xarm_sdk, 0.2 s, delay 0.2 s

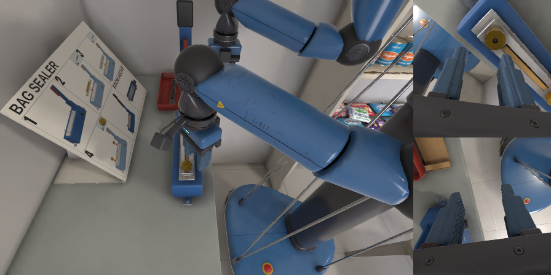R 319 -317 145, 0 0 -100, -100 1 0, 46. L 408 -12 131, 0 0 -100, 56 -83 0, 40. Base. Camera 423 260 518, -8 -65 -76, -100 7 5
right.set_servo_cartesian([319.5, -317.1, 145.4, -180.0, 0.2, -90.3])
right.set_gripper_position(415)
left.set_servo_cartesian([407.9, -11.8, 131.3, 180.0, -0.1, 33.8])
left.set_gripper_position(364)
base.move(0.0, 0.0, 0.0)

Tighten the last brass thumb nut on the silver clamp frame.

right.set_servo_cartesian([318.8, -317.0, 145.8, -179.8, 0.2, -90.3])
left.set_servo_cartesian([319.4, -10.8, 145.1, 180.2, -0.3, 25.3])
base.move(0.0, -0.1, 0.0)
